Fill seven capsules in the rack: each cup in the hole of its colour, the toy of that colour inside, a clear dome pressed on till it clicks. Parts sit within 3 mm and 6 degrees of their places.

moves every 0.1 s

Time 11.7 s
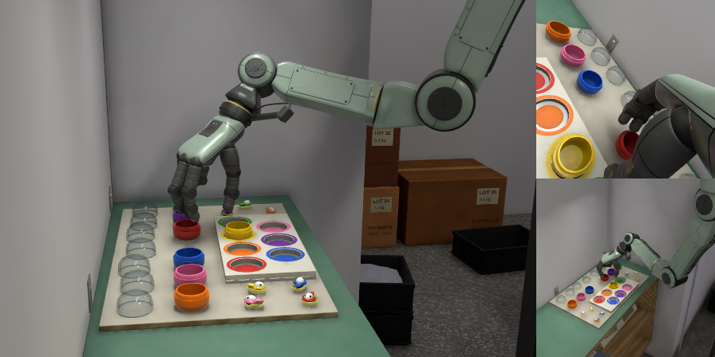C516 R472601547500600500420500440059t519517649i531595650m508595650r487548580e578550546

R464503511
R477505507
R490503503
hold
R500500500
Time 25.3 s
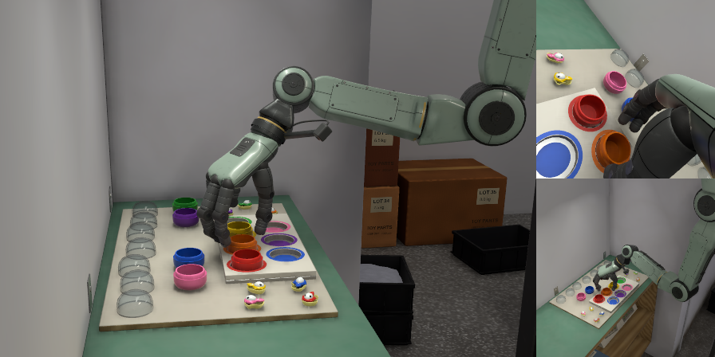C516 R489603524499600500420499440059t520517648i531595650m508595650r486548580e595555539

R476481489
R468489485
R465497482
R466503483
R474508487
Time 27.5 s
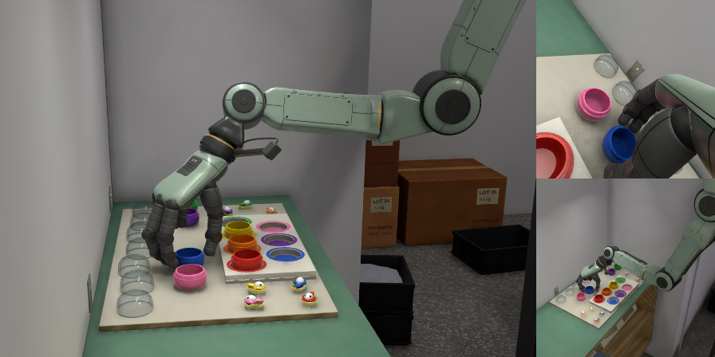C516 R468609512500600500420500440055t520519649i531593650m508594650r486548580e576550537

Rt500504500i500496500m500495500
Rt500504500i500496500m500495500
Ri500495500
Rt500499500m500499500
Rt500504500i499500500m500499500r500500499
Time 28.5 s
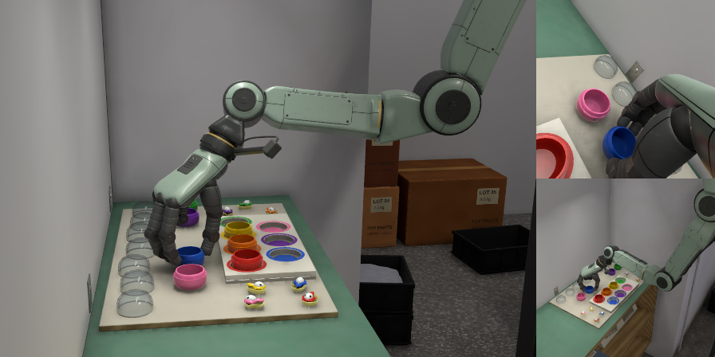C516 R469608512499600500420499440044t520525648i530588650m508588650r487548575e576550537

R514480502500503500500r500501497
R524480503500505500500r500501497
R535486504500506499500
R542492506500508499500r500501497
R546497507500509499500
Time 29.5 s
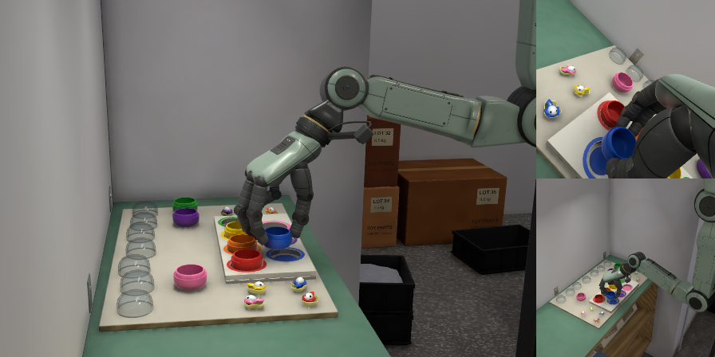C516 R506603518499600500407499462043t520524648i531587650m508587650r486551567e618556537

R509516501500501499500
R503511501
R500506501
R500502500
hold
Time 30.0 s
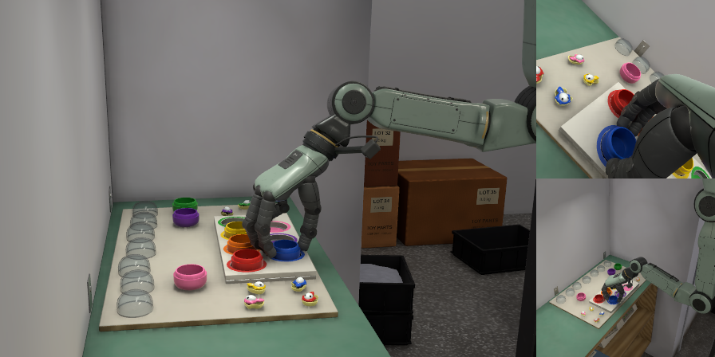C516 R508608519500600500407500463043t520524648i531587650m508587650r486551567e621555538

hold
Rt500509499i499496500m500495499r500501500
Rt500503500i500499500m500498500r500501500
R500500500t500499500i500501500m500501500r500499500
Rr500499500
Ri500501500m500501500
Rt500499500i500501500m500501500
Rt500497500i500503500m500503500
Rt500494500i500506500m500507500r500499504
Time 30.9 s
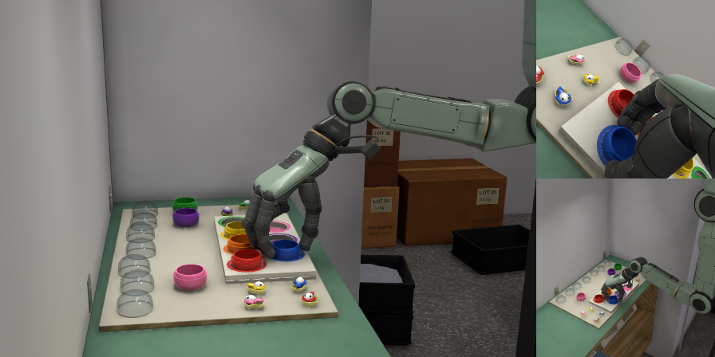C516 R508608519500600500407500463051t520521649i531590650m508591650r486551567e621555538

Rm500506500r500499506
Rt500497500r500497508
Rr500499507
Rr500499506
hold
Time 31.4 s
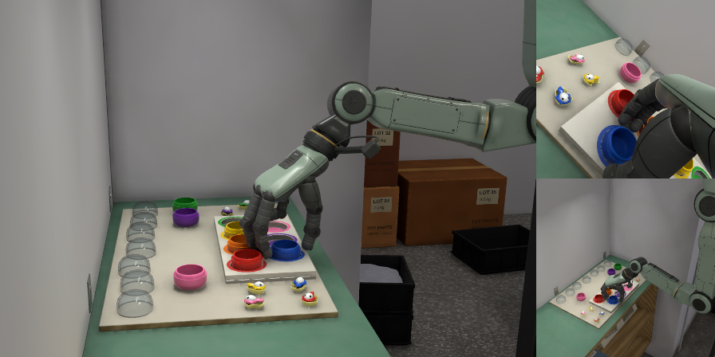C516 R508608519500600500407500463060t520516649i531595650m508596650r487548578e621555538

Rr500500502
R500498500
R498489499
R495480497
R487476492500499500500
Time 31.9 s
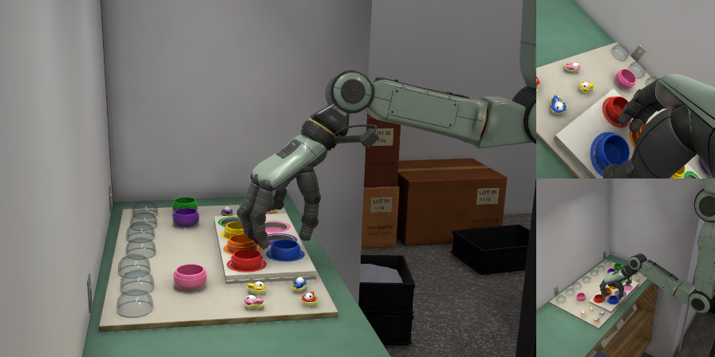C516 R507602518500600500407500463060t520516649i531595650m508596650r486548579e619555538

R478477487500498500500
R466483480500497500500
R458491475500497500500
R454497473500497500500
R453500473500497500500
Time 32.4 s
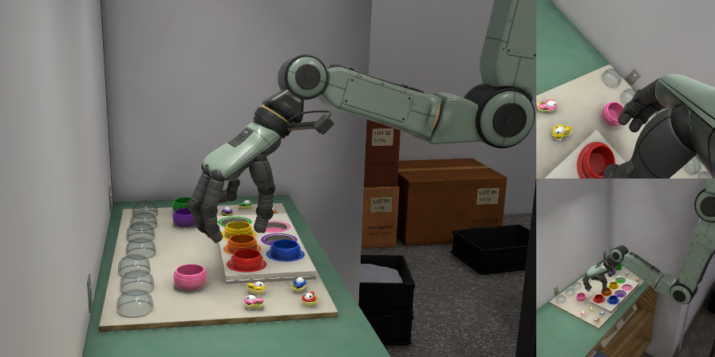C516 R486596505500600500409500458060t520516649i531595650m508596650r486548579e598555535

R456504474499497500500
R461508477499498501500
R473513485500499501500
R486515492
R495511497
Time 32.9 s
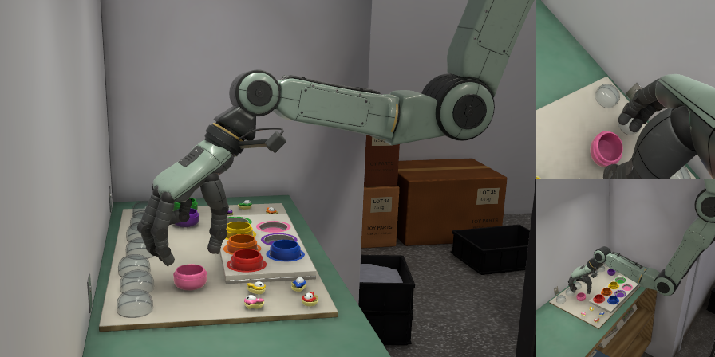C516 R470602496501600501411501455060t520516649i531595650m508596650r486548580e579551531

R500504500
hold
hold
R501508498
R501516495
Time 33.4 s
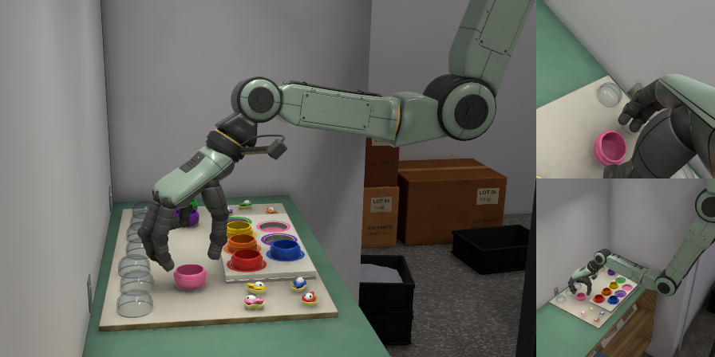C516 R471604495500600500411500455060t520516649i531595650m508596650r486548579e580551531

R501517496
R500513499
R501507500
R501502500
hold
R500500500
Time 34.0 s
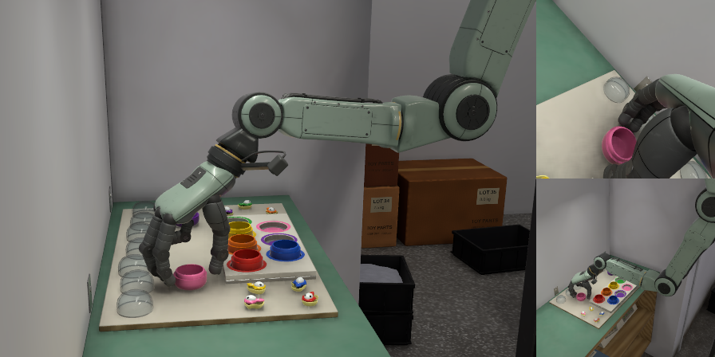C516 R471609494500600500411500455060t520517649i531595650m508596650r486548579e580551531

Rt500502500i500498500m500498500
Rt500505500i500495500m500495500
Rt500505500m500495500
Rt500505500i500495500m500495500
Rt500504500i500495500m500495500
Rt500504500i500495500m500495500
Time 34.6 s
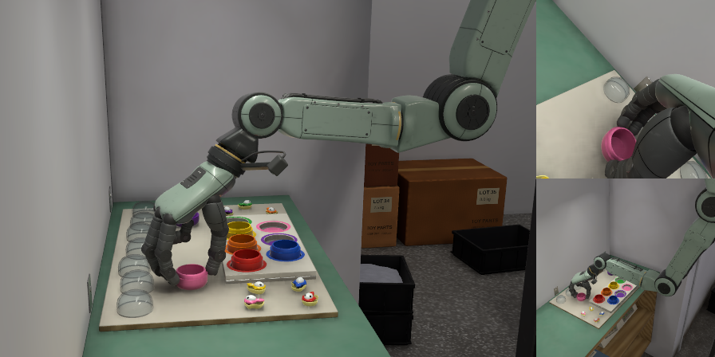C516 R471609495500600500411500455047t520522649i531587650m508588650r486548579e580551531

Rt500499500i500495500m500499500
Rt500504499i499499499m500499499
Rt500510498i499498499m500497498r500500497
Rt501515498i499496499m500495498r500500496
R500499500t501512498
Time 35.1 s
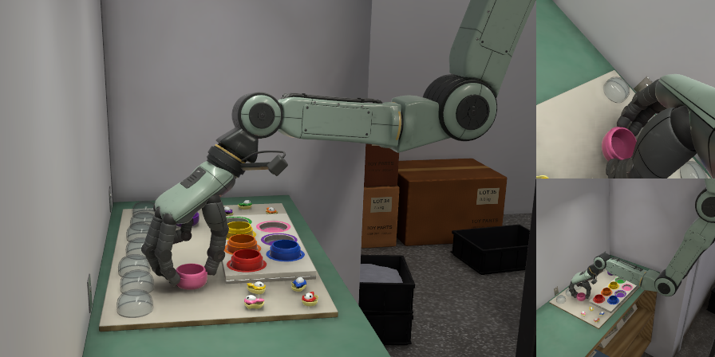C516 R471609495500600500411500455044t520524648i531587650m508588649r486548577e580551531

R501491502t501512498i500494499m500493499r500500497
R503482505i500493499r500500497
R508478514r500500497
R513480524i499494499r500501497
R518487533r500501497
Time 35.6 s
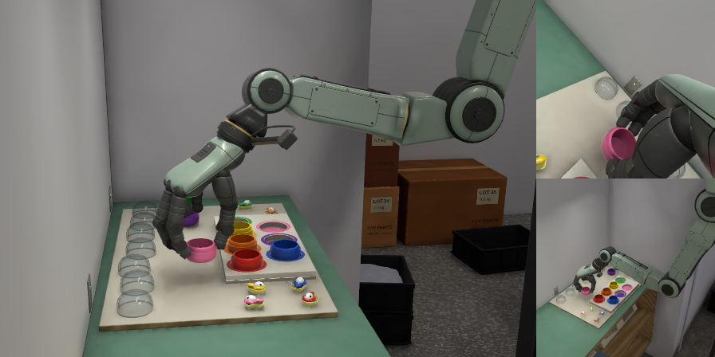C516 R474601501499600500410500455043t520524648i531586650m508587650r486549572e584552533

R522493540
R525497544r500501497
R525499545
R525501544
R525502544r500502499
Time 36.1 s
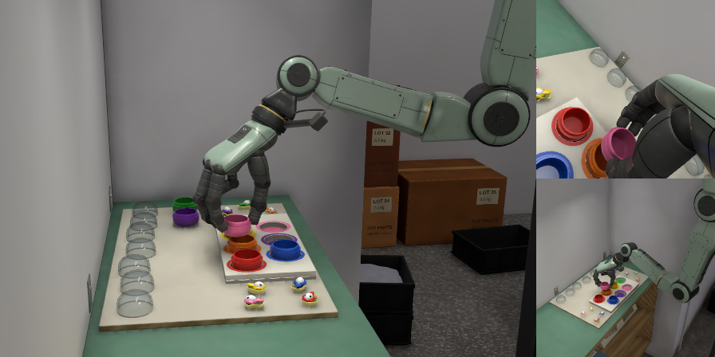C516 R489598527499600500411499455043t520524648i531586650m508587650r486550568e597555538

R525501545
R525501545
R524505543
R522510539
R517516530
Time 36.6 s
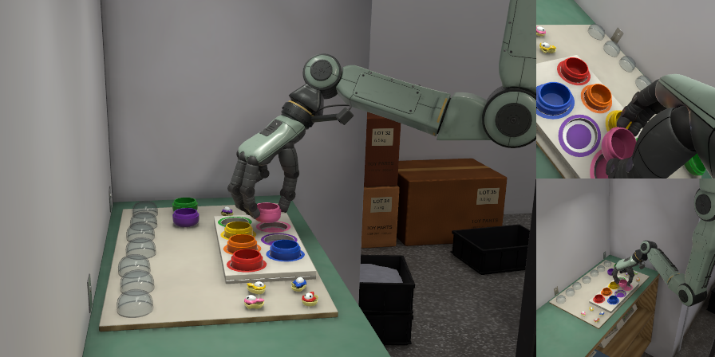C516 R500600548499600499411499455043t520524648i531586650m508587650r486552568e606556539

R511519520
R505517510
R502512503
R501506500
R500502500
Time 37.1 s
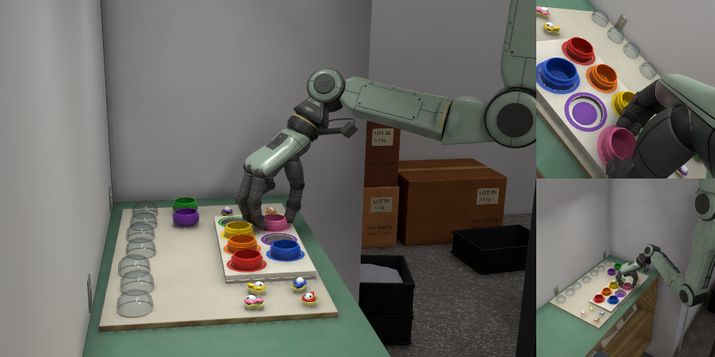C516 R503608553500600500411500455043t520524648i531586650m508587650r486552568e607556538

hold
hold
Rt500506499i500497499m500497499
R500500500t499500500i500499500m500499500
Rt500499500i500501500m500501500
Rm500501500
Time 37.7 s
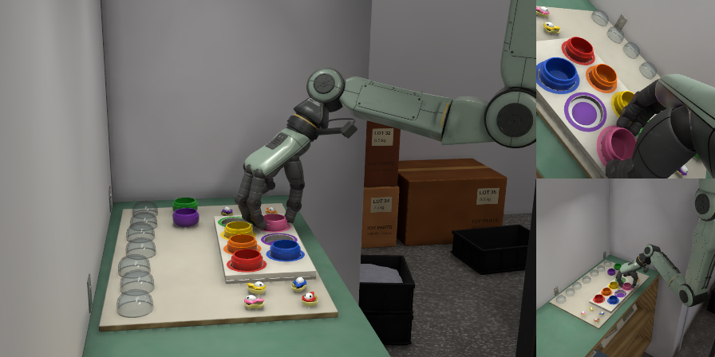C516 R503608553500600500411500455046t520522648i531587650m508588650r486552568e607556538

Rt501500500i500501500m500501500
Rt500499500i500502500m500501500
Rt500495500i500506500m500505500r500500501
Rt500493500i500507500m500508500r500498505
Rt500495500m500506500r500497508
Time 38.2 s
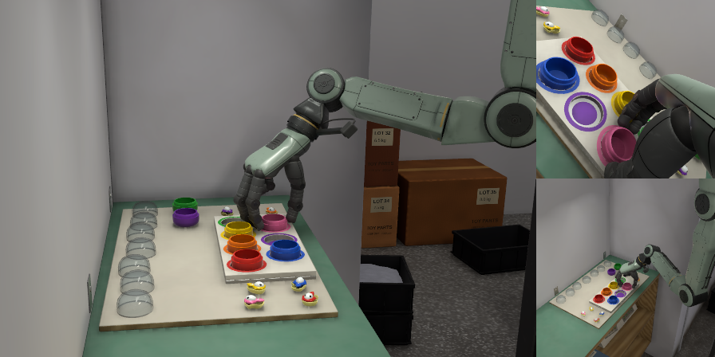C516 R503608553500600500411500455056t520518648i531593650m508593650r486551569e607556538

Rt500499500m500502500r500497508
Rr500499506
Rr500500504
hold
hold
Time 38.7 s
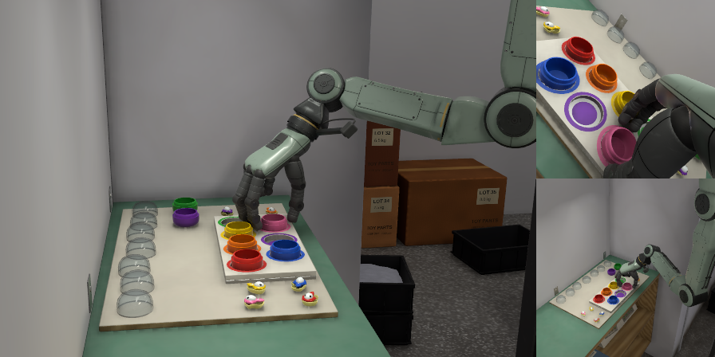C516 R503608553500600500411500455059t520517648i531595650m508595650r486549579e607556538

R499495501
R496488503
R489484508
R479485515
R469488522
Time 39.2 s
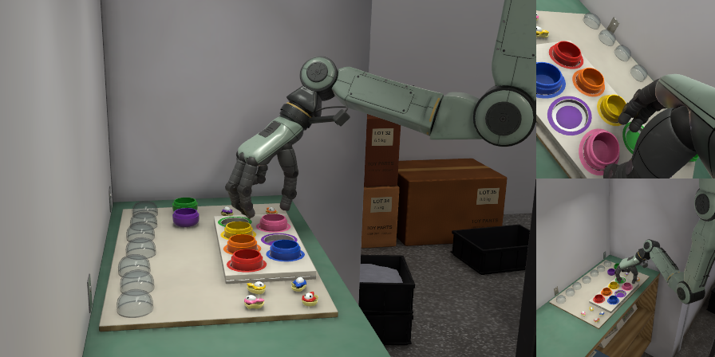C516 R498602557500600500410500455059t520517648i531595650m508595650r486549579e601555541

R463493526
R460497527
R460499528
R461499528500500501500
R461499527
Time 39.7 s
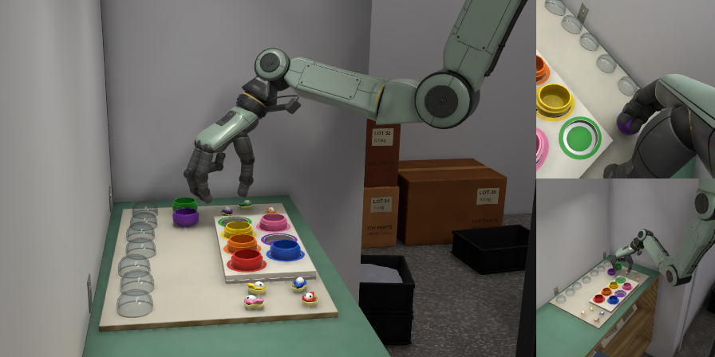C516 R477600572500600499411500455059t520517648i531595650m508595650r486549579e578550553

R462500527
R463501527
R469503522
R479504514
R488504508
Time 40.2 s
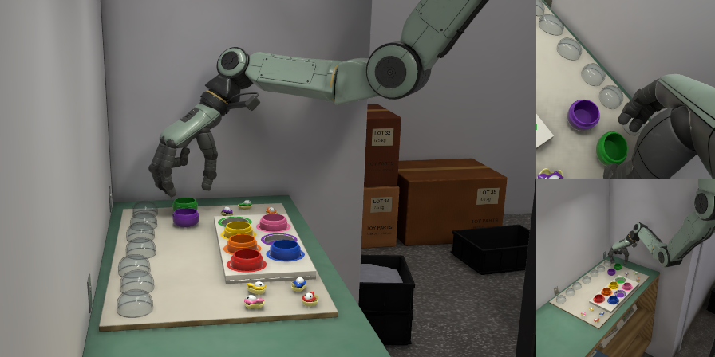C516 R459601584501600499411500455059t520517648i531595650m508595650r486549579e560539563

hold
hold
hold
hold
R500509497
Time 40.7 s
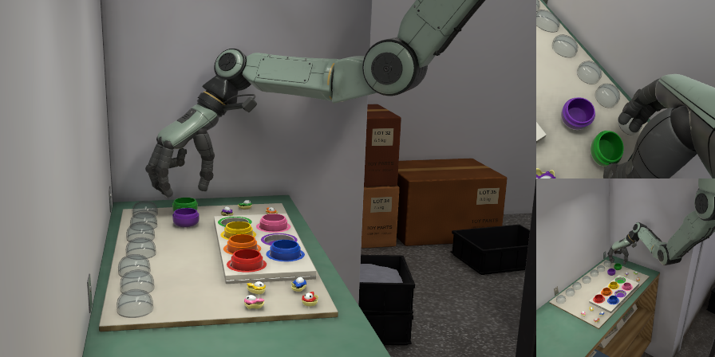C516 R458602585500600500411500455059t520517648i531595650m508595650r486549579e559538564

R501516495
R501517496
R501513498
R501507499
hold
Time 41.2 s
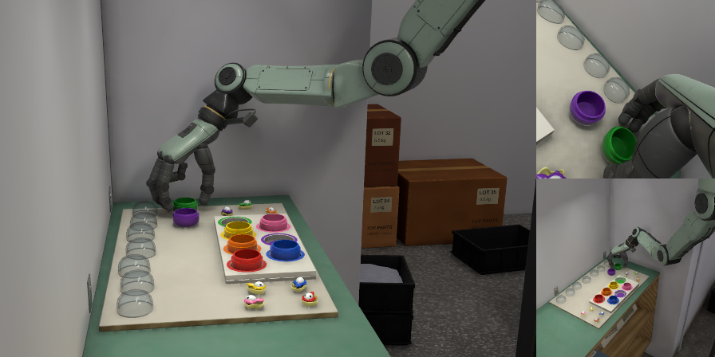C516 R458609584500600500411500455059t520517648i531595650m508595650r486549579e559538563

hold
Rt500502500i500498500m500498500
Rt500505500i500495500m500495500
Rm500495500
Rt500504500i500495500m500495500
Rt500504500i500495500m500495500
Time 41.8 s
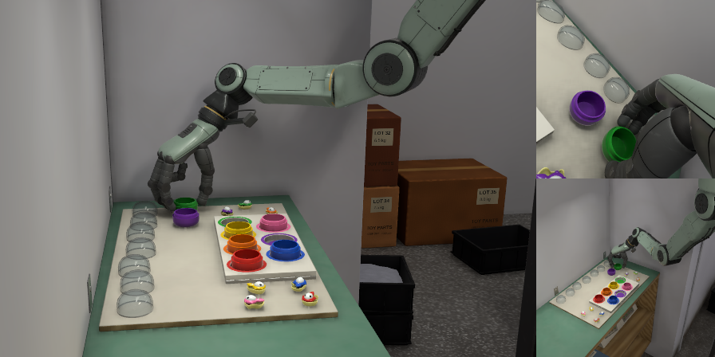C516 R458609583500600500411500455049t520522648i531590650m508590650r486549579e559538563

Ri500495500m500495500
Rt499499500i500496500m499500500
Rt500502500i499500500m500499499
Rt500508499i499498500m500497499r500500498
Rt501514498i499496499m500494498r500500496
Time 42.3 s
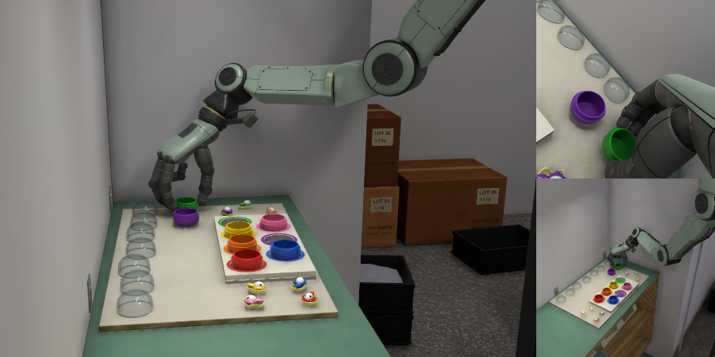C516 R458609583500600500411500455046t520522649i531587650m508588650r486549579e559538563

R500499500
R502492498t501513498i499493499m500492498r500500497
R505486495r500500497
R514484487r500500497
R523485478r500501497
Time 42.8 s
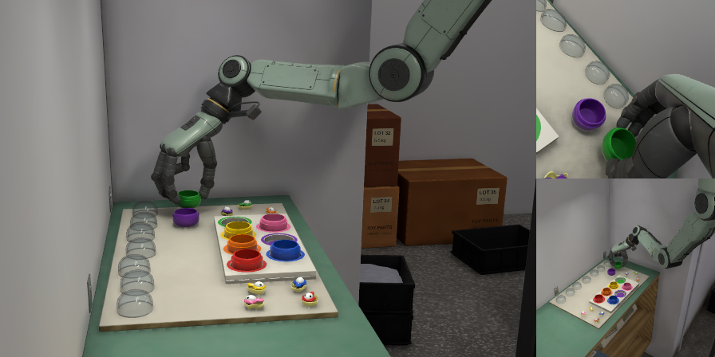C516 R461604581499600500411499455043t520524649i530585650m508586649r487549573e563541561

R531491472i500495499r500501497
R535496469
R535502467r500501497
R533506469
R527510475
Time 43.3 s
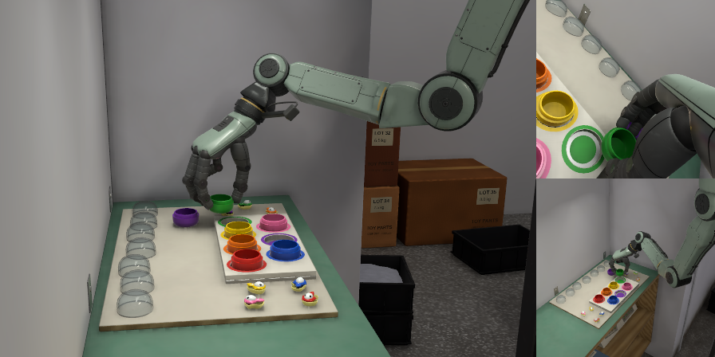C516 R479603564499600500411499455043t520524649i531585650m508586649r486551569e583552549

R519512482r500501499
R510512491
R504510497
R501506499
hold
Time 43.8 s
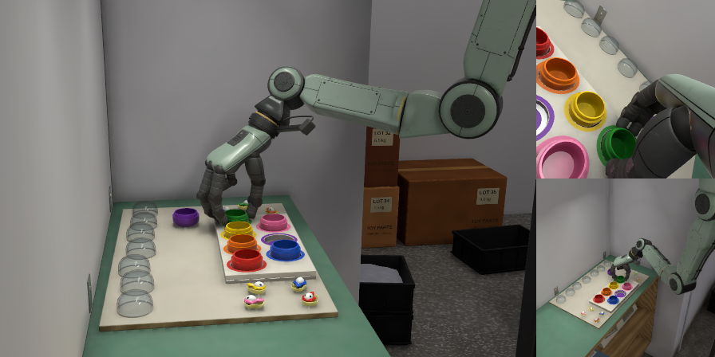C516 R485608559499600500411499455043t520524649i531585650m508586649r486552568e590554545

hold
Rt500510498i500496499m500495499
Rt500503500i500499500m500498500
Rt500499500i500501500m500501500
hold
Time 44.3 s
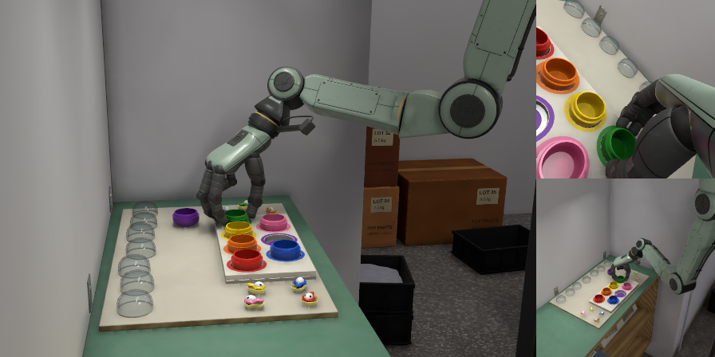C516 R485608559500600500411500455046t520522649i531586650m508588650r486552568e589553545

Rt500499500i500501500
Ri500501500m500501500
Rt500497500i500503500m500503500
Rt500494500i500508500m500507500r500499503
Rr500498507
Rt500498500r500497508
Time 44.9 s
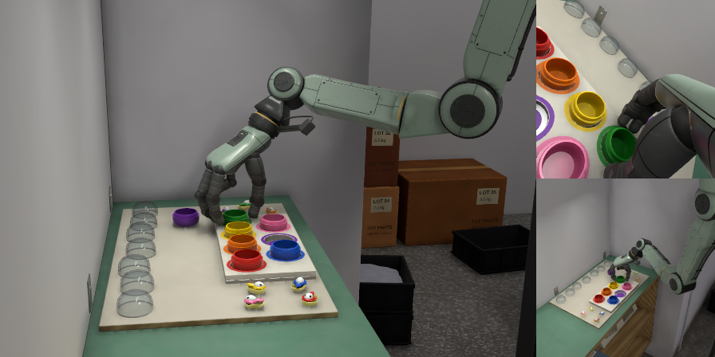C516 R485608559500600500411500455058t519517649i531594650m508594650r486550571e589553545

Rr500498507
Rr500499505
hold
Rr500500502
R500498500
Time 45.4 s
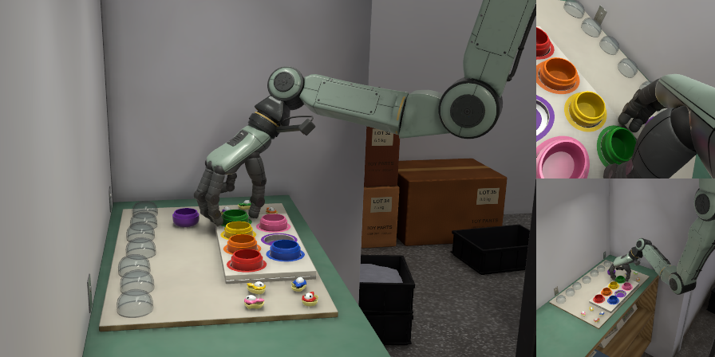C516 R485608559500600500411500455059t519517649i531595650m508595650r487548579e589553545

R497489501
R492481503
R480479507
R467483511
R458492514
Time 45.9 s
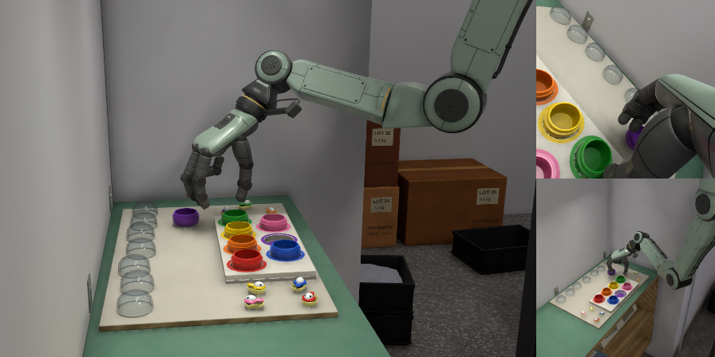C516 R476599562499600500411499455059t519517649i531595650m508595650r487548580e581551549

R455500515
R465506511
R479509507
R491506503
hold
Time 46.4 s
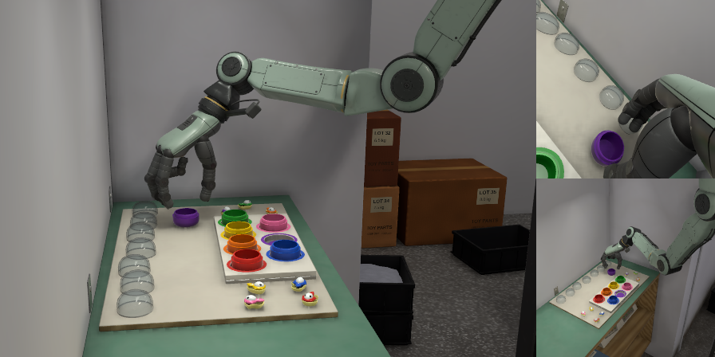C516 R460602567501600500411500455059t519517649i531595650m508595650r487548580e565544555

R500500500
hold
R500502500
R501508497
R502515494
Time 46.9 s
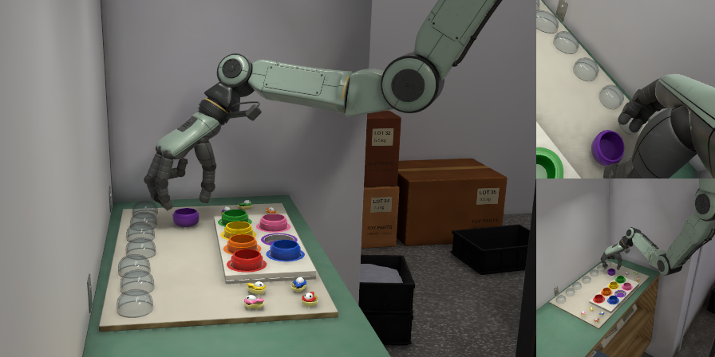C516 R460604567500600500411500455059t519517649i531595650m508595650r487548580e565544554

R501516496
R500513499
R500507500
R500502500
hold
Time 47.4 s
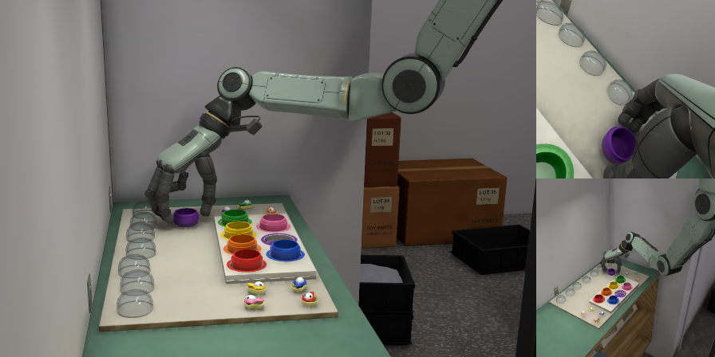C516 R460609566500600500411500455059t519517649i531595650m508595650r487548580e566544554

hold
Rt500504500i499496500m500497500
Rt500505500i499495500m500495500
Rt500505500i500495500m500495500
Rt500504500i500495500m500495500
Rt500504500i500495500m500495500
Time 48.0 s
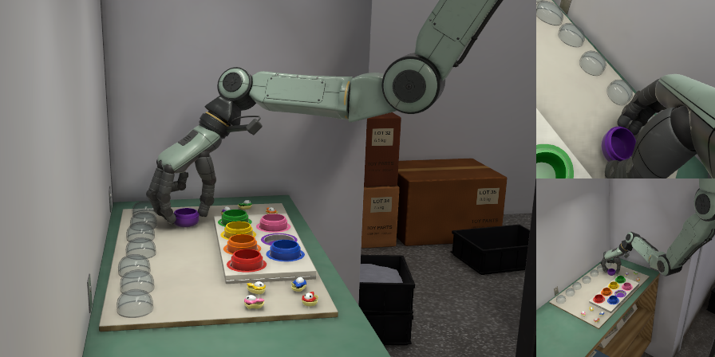C516 R460609566500600500411500455048t520522649i531589650m508590650r487548580e566544554

Rt500504500i500495500m500495500
Rt500502500i500499500m500499500
Rt500507499i500498499m500498499r500500498
Rt501512498i499496499m500496499r500500496
Rt501513498i499495499
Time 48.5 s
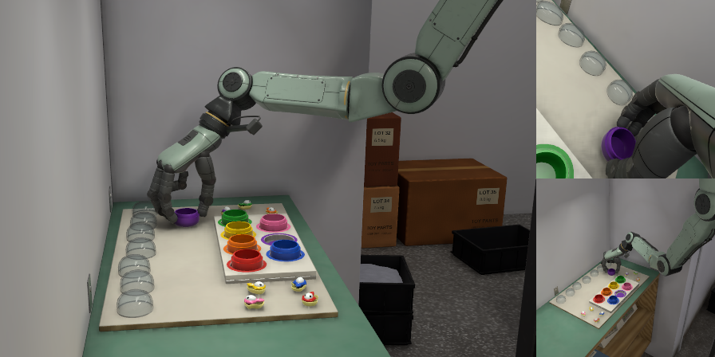C516 R460609566500600500411500455044t520524649i531587650m508588650r487548577e566544554

R501495499t501514498i499493499m499493498r500500496
R503486498r500500497
R509480494i499492499r500500497
R517479489r500501497
R526483482500501499500
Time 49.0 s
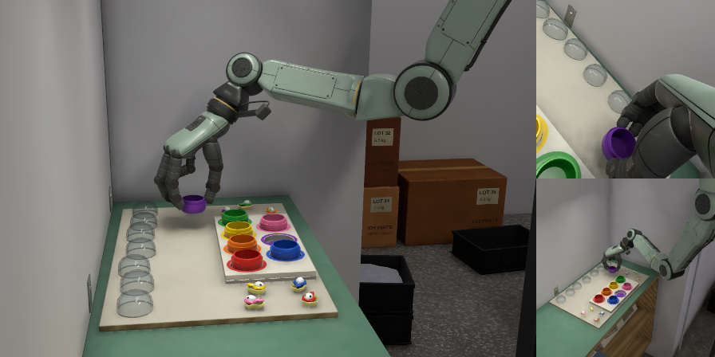C516 R466600562499600500410499456043t520525649i531586650m507587649r487549572e571547552

R535490476500502499500r500501497
R540496473500503500500
R541499472500503500500r500501497
R542500471499502499500
R542501472499502499500
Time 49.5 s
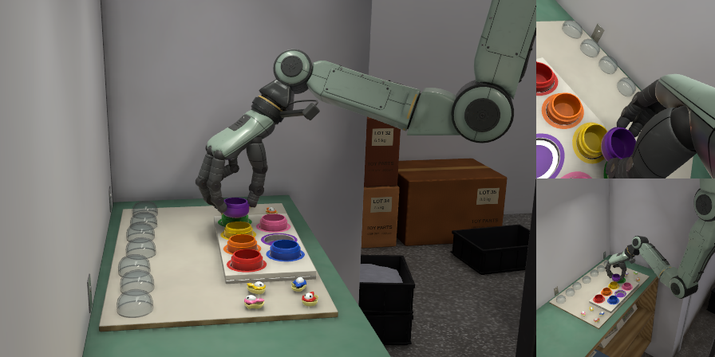C516 R486598549499600500408499460043t520525649i530586650m507586649r486550568e593554542

R541504473500502499500m501494499r500502499
R539508474500502499500
R532513478
R522518485500501499500
R513518492
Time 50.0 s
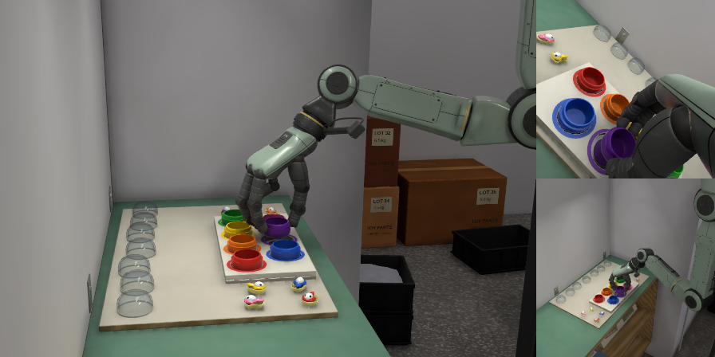C516 R505605537500600501407500463043t520525649i531586650m508586650r486552567e615556536

R505514496499500500500
R501509499
hold
hold
Rt500510498i500495499m500496499
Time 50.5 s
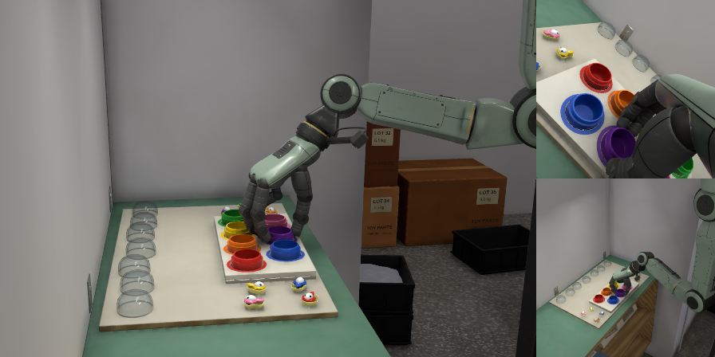C516 R506608536500600500407500463043t520525649i531586650m508586650r486552567e617556536

Rt500503500i500498500m500498500
Rt500499500i500501500m500501500
hold
Ri499501500m500501500
Rt500499500i499501500m500501500
Rt500497500i500503500m500503500
Rt500494500i500506500m500506500r500498503
Rt500496500r500497507
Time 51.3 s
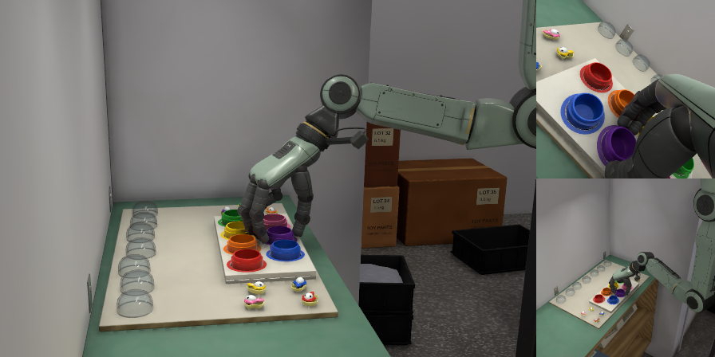C516 R506608536500600500407500463052t519520649i531591650m508591650r486552568e617556536

Rt500498500m500503500r500497508
Rr500498508
Rt500501500i500499500
R500498500r500500503
R500492500r500500502
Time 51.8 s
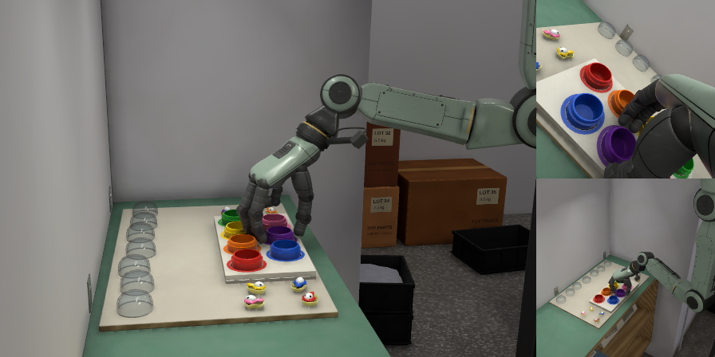C516 R506608536500600500407500463056t519518649i531594650m508594650r487548578e617556536

R500485500
R500482500
R500483500
R500489500
hold
